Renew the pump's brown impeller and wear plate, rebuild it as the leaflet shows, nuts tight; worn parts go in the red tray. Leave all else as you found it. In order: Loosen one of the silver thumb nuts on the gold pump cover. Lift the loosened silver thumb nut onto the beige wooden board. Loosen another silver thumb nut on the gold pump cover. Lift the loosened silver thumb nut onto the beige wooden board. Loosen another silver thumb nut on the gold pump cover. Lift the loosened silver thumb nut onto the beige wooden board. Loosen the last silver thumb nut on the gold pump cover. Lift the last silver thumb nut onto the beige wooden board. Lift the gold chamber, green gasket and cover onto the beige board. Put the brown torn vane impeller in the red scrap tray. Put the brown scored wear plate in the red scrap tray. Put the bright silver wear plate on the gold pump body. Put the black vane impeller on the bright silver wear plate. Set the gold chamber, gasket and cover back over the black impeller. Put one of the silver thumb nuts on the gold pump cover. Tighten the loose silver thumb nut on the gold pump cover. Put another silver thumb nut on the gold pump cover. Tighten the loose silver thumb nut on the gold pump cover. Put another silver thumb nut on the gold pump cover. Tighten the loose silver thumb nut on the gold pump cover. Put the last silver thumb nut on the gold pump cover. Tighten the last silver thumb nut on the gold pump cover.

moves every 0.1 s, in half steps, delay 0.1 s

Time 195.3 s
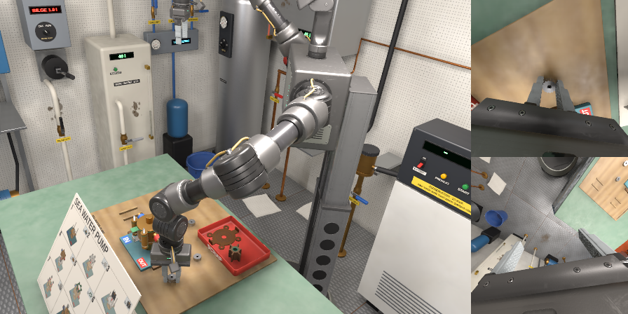C530 R450593641500600500490500400110e513532647 L465722443500600500400500499025e508612427

L502482499500474500500
L500464500500450500500
L500446500500424500500
L499434503500406500500
L493424507500398500500
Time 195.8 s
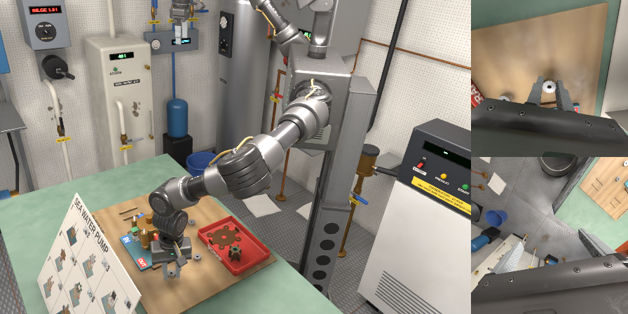C530 R450593641500600500490500400110e513532647 L465715442499600500408499460025e512609424

L483418518500396500500e498472497
L465420534499396498500e476472515
L446424550501394497500e453472530
L432434564502396499500e436472545
Re501500502 L424444574500394500500e426468558
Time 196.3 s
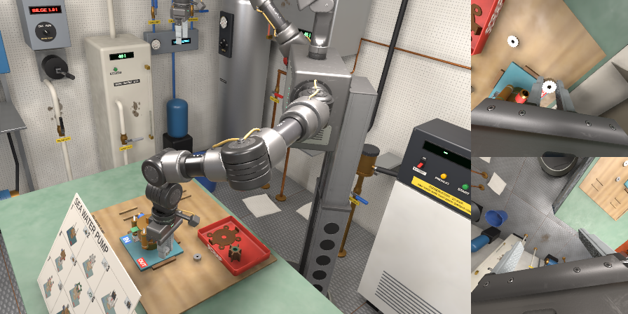C530 R450592640500600500490500400110e513532647 L457695450500600500474500403025e506602428

L427464572500396500500e428470562
L437480561500398500500e437480561
L453490541500410500500
L474502526500428500500
L489508512501458502500
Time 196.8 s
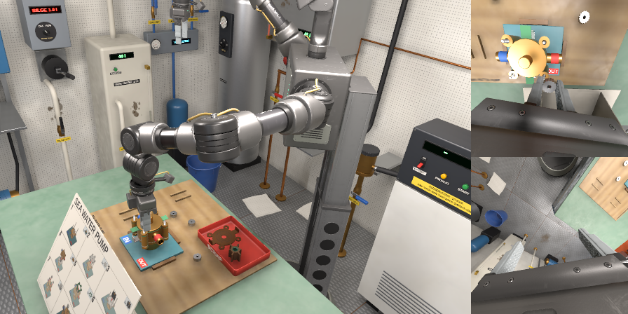C530 R450593641500600500490500400110e513532647 L441689464501600499555499416025e492599441

L496508505501484502500
L500508500
L500504500
L500502500
hold
